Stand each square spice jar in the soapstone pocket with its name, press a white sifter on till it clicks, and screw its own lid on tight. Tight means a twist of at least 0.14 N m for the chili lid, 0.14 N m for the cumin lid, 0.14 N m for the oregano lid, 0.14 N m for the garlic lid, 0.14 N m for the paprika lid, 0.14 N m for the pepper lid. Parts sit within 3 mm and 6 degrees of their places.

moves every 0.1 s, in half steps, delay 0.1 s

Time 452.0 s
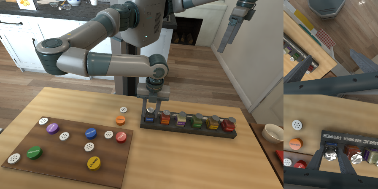C543 R515634361500600500599500489044e431562366 L605572421500600500566500575128e635517500

hold
hold
R500500502500500500510
R500500504500500500508
hold
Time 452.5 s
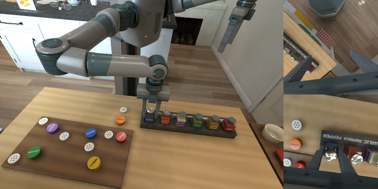C543 R515635361500600500599500489054e431562366 L605572421500600500566500575128e635517500

hold
R500484502
R500464502
R500432502500502500500
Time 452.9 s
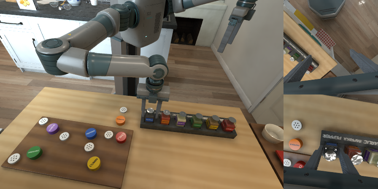C543 R515634362500600500599500489052e431562366 L605572421500600500566500575128e635517500

R498398502500504500500
R482390513500520500500e488468502
R455406529500546500500e462472517
R425456546500578500500e433484532
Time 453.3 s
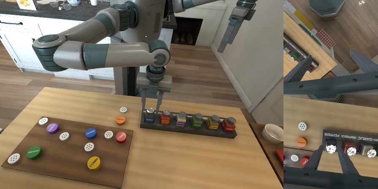C543 R514620362500600500599500483052e430558366 L605572421500600500566500575128e635517500

R406514557500608500500e411498547
R396562561500626500500
R396588561502636500500
R400594561502638500500
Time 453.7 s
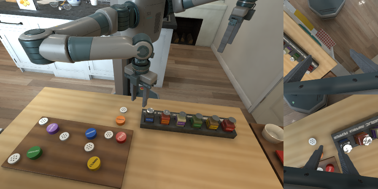C543 R500622370500600499573499432052e417557372 L605572421500600500566500575128e635517500

R410588557502636500500
R425572548500620500500
R441554538500596500500
R461534525500564500500
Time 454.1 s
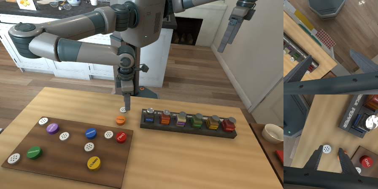C543 R486636379500600500510500401052e403557382 L605572421500600500566500575128e635517500

R478518515500536500500
hold
hold
hold
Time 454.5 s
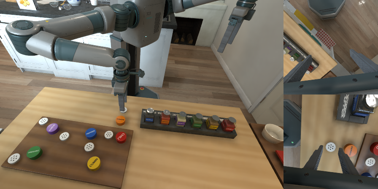C543 R482639381500600500489500401052e399556386 L605572421500600500566500575128e635517500

hold
R500518502
R500536502
R502546502
R500544502
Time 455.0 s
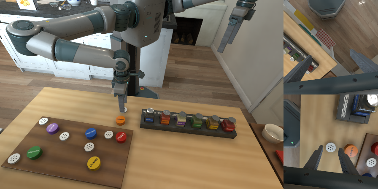C543 R482642381500600500488500401052e399556385 L605572421500600500566500575128e635517500

R500528502
hold
R500504502
hold
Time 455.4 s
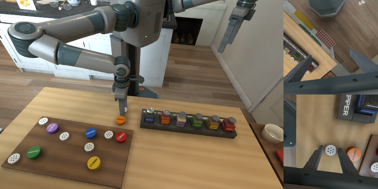C543 R482648381500600500489500401052e401557384 L605572421500600500566500575128e635517500

hold
hold
R500498502500500500460
R500498504500500500460
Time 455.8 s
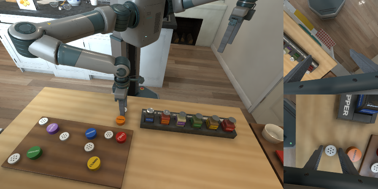C543 R482648381500600500488500401050e401557384 L605572421500600500566500575128e635517500

R500498504500500500462
hold
R500494502
R500472502
R504444500
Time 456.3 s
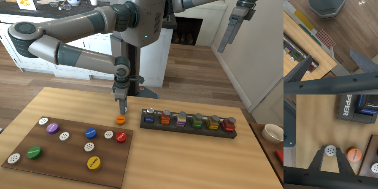C543 R482648381500600500489500401038e401557384 L605572421500600500566500575128e635517500

R520406497
R542378493500502500500
R578374484
R611384477
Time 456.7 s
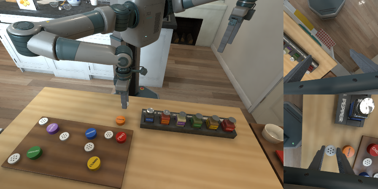C543 R486633380500600500488500401038e401556384 L605572421500600500566500575128e635517500

R641414470e647506402 Le498502494
R661440465
R673464461
R677478461498502500500
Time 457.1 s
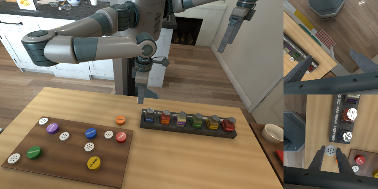C543 R508620374500600501487501401038e420557371 L605572421500600500566500575128e635517500

R677488463
R679492463498502498500e679500455
R679494461
R679494461498502498500
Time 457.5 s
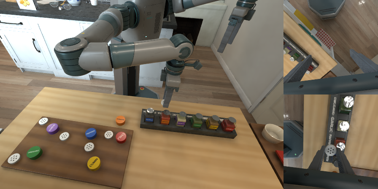C543 R536618367499600501487501401038e449558360 L605572421500600500566500575128e635517500

R679494461
R679496461
R679496461
R677496461
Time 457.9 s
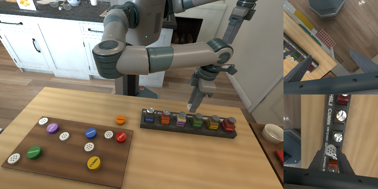C543 R565618360499600501486501401038e477557357 L605572421500600500566500575128e635517500

R669496463498502498500
R653496465
R623496472
R591496479496502496500
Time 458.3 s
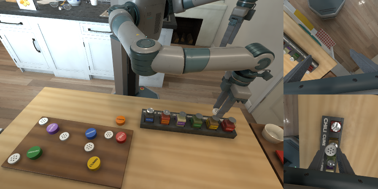C543 R591617354499600502485502401038e505557362 L606572421500600500566500575128e635517500

R554498488
hold
hold
hold
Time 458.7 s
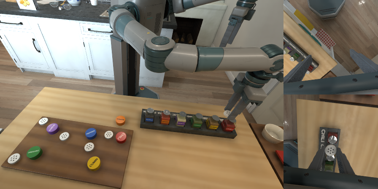C543 R600617352500600500484500401038e516556367 L605572421500600500566500575128e635517500

hold
R500498502
R502498502
R510500500
R520502497
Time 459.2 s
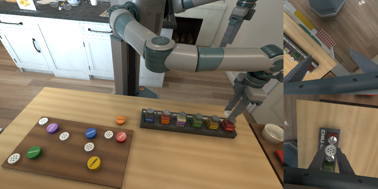C543 R601617352500600500484500401038e516556367 L605572421500600500566500575128e635517500

R530508495
R536512495
R530516497
R522518497
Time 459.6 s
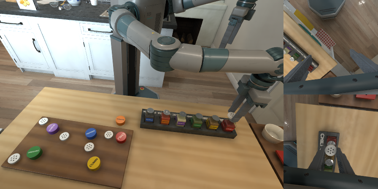C543 R605619351500600501484501401038e521557369 L605572421500600500566500575128e635517500

R512520500
R504522502
R500522502
R500522504
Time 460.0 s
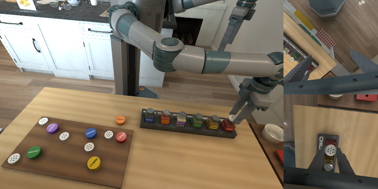C543 R607623350500600500484500401038e524558371 L605572421500600500566500575128e635517500

R500522502
R500520504
R500516502
hold
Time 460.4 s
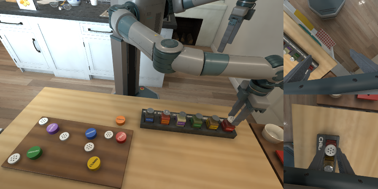C543 R607625350500600500484500401038e524560371 L605572421500600500566500575128e635517500

R500508502
R500502502
hold
hold
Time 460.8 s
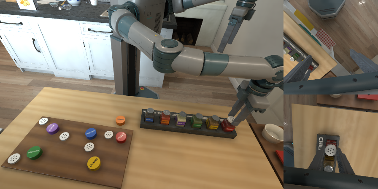C543 R607625350500600500484500401038e524560371 L605572421500600500566500575128e635517499

hold
R498498502
hold
hold
hold
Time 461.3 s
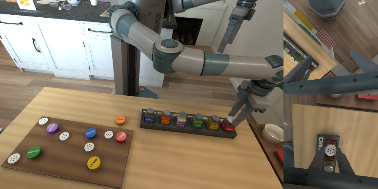C543 R607625350500600500484500401038e524560371 L605572421500600500566500575128e635517500

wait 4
R498498502500500500514
hold
hold
R494484502
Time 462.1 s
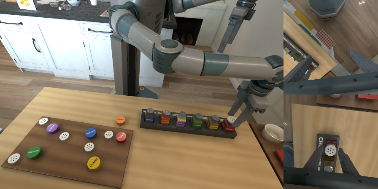C543 R607625350500600500484500401052e524560371 L605572421500600500566500575128e635517500

R486466502
R454452499
R410450497500498500500
R368462492
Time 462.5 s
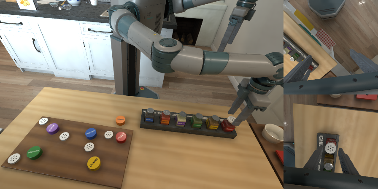C543 R605622350500600500484500401052e521558369 L606572421500600500566500575128e635517500

R340474491500498500500
R326488491
R320498491
R320506491502498502500
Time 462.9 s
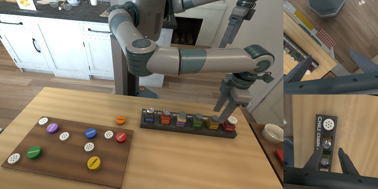C543 R583617348501600499485499401052e498557360 L605572421500600500566500575128e635517500

R318508491
R318508491
R318508491
R320508491502498502500
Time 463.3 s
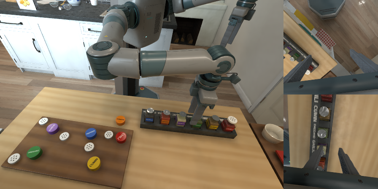C543 R554618347501600499486500401052e469558357 L605572421500600500566500575128e635517500

R320508491
R320508491500498502500
R320508491
R320508491
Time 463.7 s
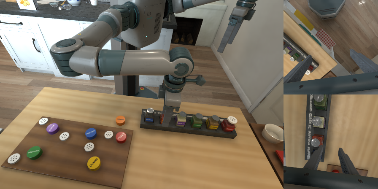C543 R525620345501600500487500401052e442559362 L605572421500600500566500575128e635517500

R320510491
R322518491502498502500
R324526493
R338542493
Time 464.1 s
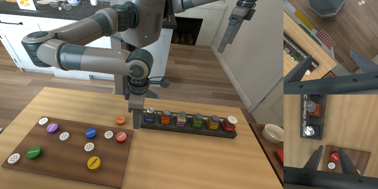C543 R497622343501600500488500401052e416558373 L605572421500600500566500575128e635517500

R358558494500498500500
R396568497
R434566498
R466550501
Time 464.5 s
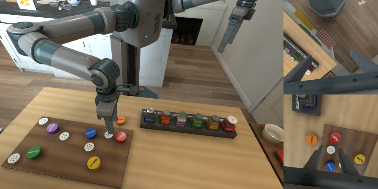C543 R473630342501600500489500401052e400556385 L605572421500600500566500575128e635517500

hold
R494510502
hold
hold
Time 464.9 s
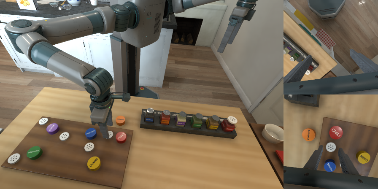C543 R469637341500600500489500401052e398555387 L606572421500600500566500575128e635517500

hold
R500500502e506490494
R500516502
R500534502
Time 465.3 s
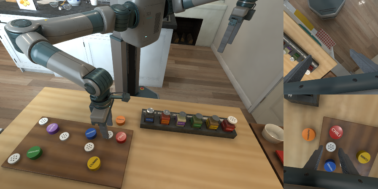C543 R469637341500600500489500401052e398555387 L605572421500600500566500575128e635517500

R500546502
R500542502
R500528502
hold
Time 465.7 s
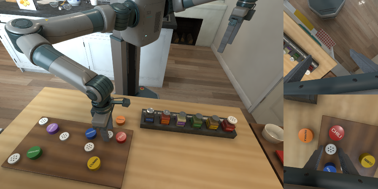C543 R469644341500600500489500401052e399554386 L605572421500600500566500575128e635516500

hold
hold
hold
R500498502500500500460
R500498502500500500460
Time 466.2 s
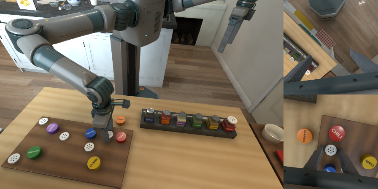C543 R469645341500600500489500401052e399554385 L605572421500600500566500575128e635516500

R500498502500500500463
hold
R500486502
R500464504
R506430504498498500500
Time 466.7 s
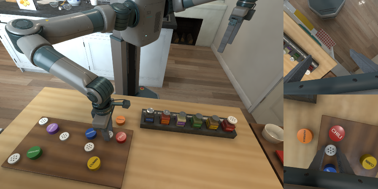C543 R469645341500600500489500401037e399554385 L605572421500600500566500575128e635516500

R516396506
R546382507500496502500
R586394511
R625420516
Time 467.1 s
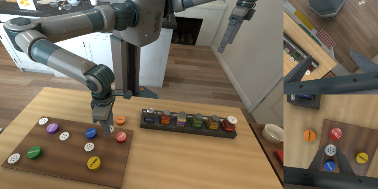C543 R471632342501600499490499401037e399553386 L605572421500600500566500575128e635516500

R653452519500496500500
R665472521500496500500
R671482521e640522418
R671486521e646516426
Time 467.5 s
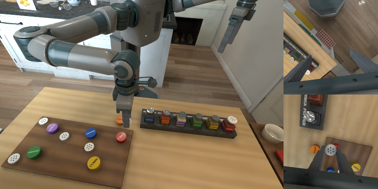C543 R493622344500600500492500400037e414557374 L606572421500600500566500575128e635516500

R671486521500498500500
R673488523498496498500
R673488523
R673488523498496498500
